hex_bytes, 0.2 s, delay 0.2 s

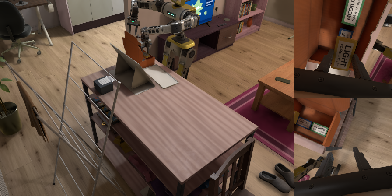R -148 1018 2219, -14 91 -39, -94 0 34, 50. L -29 1088 1964, 0 100 0, 80 0 60, 46. Base. Camera 2058, -1 63 78, 100 1 0

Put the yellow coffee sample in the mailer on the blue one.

8008008008008008008B880B7FC91B8167FF81098A800800800
